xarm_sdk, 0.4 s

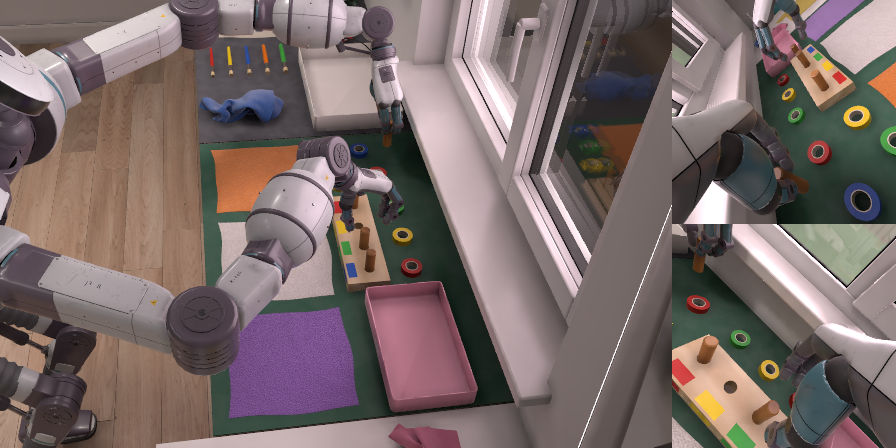R 864 66 116, 4 -3 -100, 93 38 2, 62, tips 21 16 153, 30 99 154, 6 99 154. L 944 412 119, 14 4 -99, -19 98 1, 11, tips 22 -40 153, 30 -71 154, 6 -72 154. Base. Camera 675 -1175 1287, 7 72 -69, 100 -6 4
right.set_servo_cartesian([864.0, 65.7, 116.0, 178.7, 2.2, 112.2])
right.set_gripper_position(444)
right.move_thumb(21.1, 16.4, 153.3)
right.move_index(30.0, 99.1, 154.5)
right.move_middle(5.6, 99.0, 154.3)
left.set_servo_cartesian([943.6, 412.0, 119.4, 179.4, 8.2, -168.9])
left.set_gripper_position(81)
left.move_thumb(22.4, -39.9, 152.7)
left.move_index(30.1, -70.8, 154.1)
left.move_middle(6.1, -72.4, 154.3)
base.move(0.0, 0.0, 0.0)

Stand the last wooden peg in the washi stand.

right.set_servo_cartesian([876.8, 58.4, 121.5, 178.8, 2.3, 123.5])
right.set_gripper_position(449)
right.move_thumb(21.2, 16.5, 153.4)
right.move_index(30.0, 99.3, 154.5)
right.move_middle(5.7, 99.0, 154.3)
left.set_servo_cartesian([931.8, 366.1, 125.5, 179.7, 8.0, -153.7])
left.set_gripper_position(0)
left.move_thumb(23.6, -52.0, 149.5)
left.move_index(30.0, -64.0, 151.4)
left.move_middle(6.6, -66.7, 151.7)
